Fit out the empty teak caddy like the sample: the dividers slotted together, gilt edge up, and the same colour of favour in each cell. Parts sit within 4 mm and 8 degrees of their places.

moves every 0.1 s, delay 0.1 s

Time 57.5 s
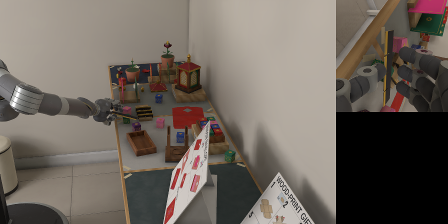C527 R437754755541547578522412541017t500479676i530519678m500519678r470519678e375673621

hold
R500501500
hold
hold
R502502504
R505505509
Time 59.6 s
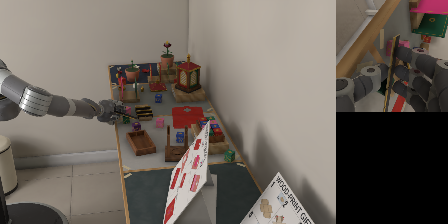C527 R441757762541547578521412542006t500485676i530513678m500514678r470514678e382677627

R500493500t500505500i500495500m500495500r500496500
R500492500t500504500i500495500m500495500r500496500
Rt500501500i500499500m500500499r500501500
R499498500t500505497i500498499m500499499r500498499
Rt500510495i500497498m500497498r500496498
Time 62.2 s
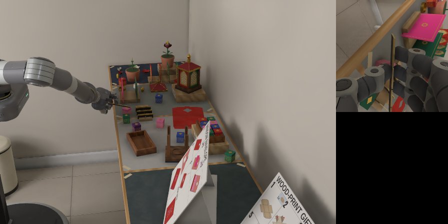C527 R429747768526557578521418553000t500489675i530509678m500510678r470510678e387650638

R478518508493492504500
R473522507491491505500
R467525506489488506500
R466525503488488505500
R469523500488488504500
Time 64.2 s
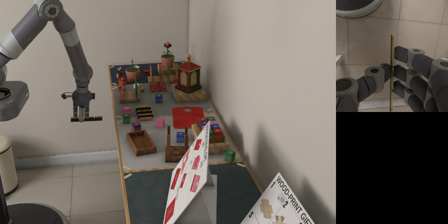C527 R392763764486598515480482596000t500489675i530509678m500510678r470511678e378606718

R500477508495497496500t500510496i500494497r500493497
R499475510496497496500
R498473511496497496500
R497472512497497497500
R496473512498497497500
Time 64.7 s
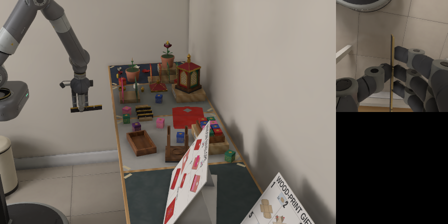C527 R392750769493600506472492596000t500489675i530509678m500510678r470511678e363597724

R498483508
hold
hold
hold
R504493496500501500500
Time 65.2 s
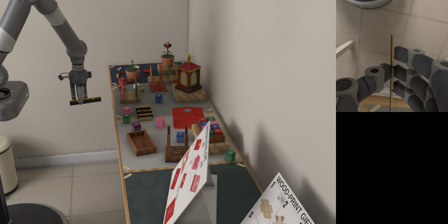C527 R391742772496600504469495595000t500489675i530509678m500510678r470511678e357593724

R511488491500503500500
R522491482501507499500
R531497474501511499500
R534500472500515499500
R532501474500518499500
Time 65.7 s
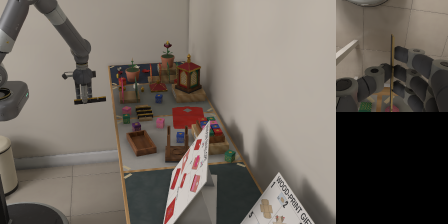C527 R400739765497600505480494598000t500489675i530509678m500510678r470511678e357592719

R531500476501518498500
R531499475500518498500
R531499475500518498500
R531500475500518498500
R531501475500518498500
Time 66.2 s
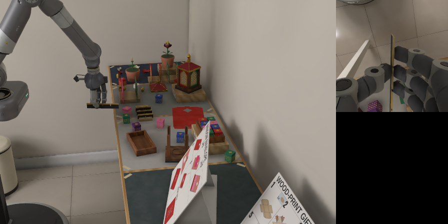C527 R418739751502600506514494599000t500489675i530509678m500510678r470511678e362594715

R531500475500518498500
R531500475500518498500
R530500476500518498500
R531500476499518498500
R531500475499518498500
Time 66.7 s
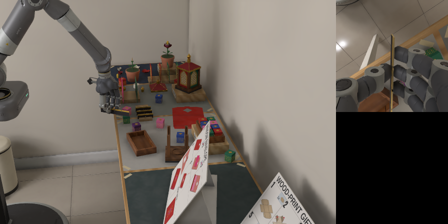C527 R438739736507600504551492586000t500489675i530509678m500510678r470511678e369598713

R530500475499518499500
R531499475499518498500e512510504
R531501476499518498500e513511505
R531502477499518498500e515513503
R531505476499518498500e516515503
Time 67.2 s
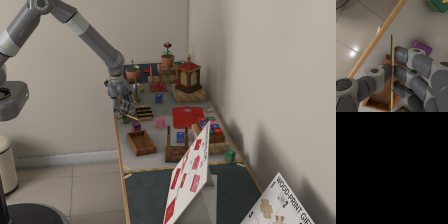C527 R453739724510599500575492566000t500489675i530509678m500510678r470511678e375603714

R529508476499517498500e518518503
R526514479499516499500e519520503
R523518482499514499500e519521503
R516520488499509499500e516518503
R509520493500505499500e512515502
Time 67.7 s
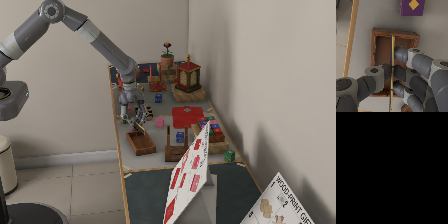C527 R469745712511599495592492539000t500489675i530509678m500510678r470511678e386613716

R503516497500503499500e507510502
R501511499
R500505500500500499500
R500502500
hold
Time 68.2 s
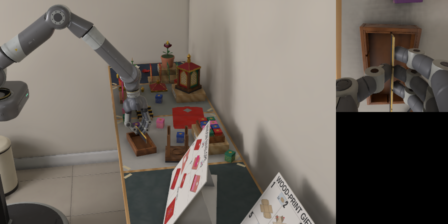C527 R472753709511599494594491534000t500489675i530509678m500510678r470511678e390619717

hold
R499501499502501497500t500509497r500492497
R499502498504502495500
R498503498
R499503499501501499500
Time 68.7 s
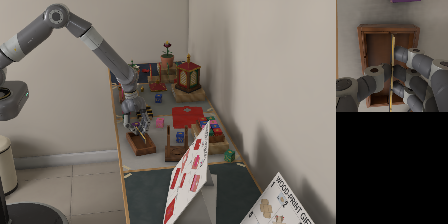C527 R471754709516599497594486532000t500489676i530509678m500510678r470510678e389617715

R500505501
R500505500
R500504500
R499503502
R500503502501500500500
